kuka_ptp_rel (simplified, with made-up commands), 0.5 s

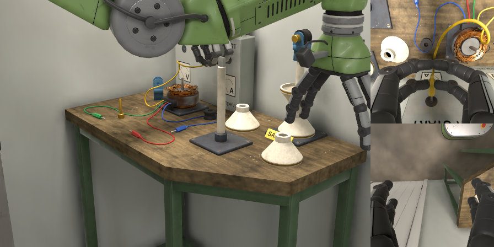R joints 23 -35 81 63 126 140 13, 404 -335 174, 0 0 -100, 0 100 0, 126, tips 18 -74 147, 18 74 147, -18 74 147, -18 -74 147. L joints 2 27 16 63 129 135 38, 606 215 143, 1 1 -100, 0 100 1, 0, tips 19 6 131, 18 -5 131, -18 -11 130, -18 11 130. Torso joints 804. Base. Camera -228 -788 451, 56 76 -34, 80 -60 -1

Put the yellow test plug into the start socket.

R: PTP_REL {A1 -0.09, A2 0.30, A3 -0.13, A4 -0.24, A5 -0.01, A6 -0.02, A7 0.09}
L: PTP_REL {A1 0.01, A2 5.39, A3 -3.30, A4 -4.60, A5 2.88, A6 -4.27, A7 2.87}
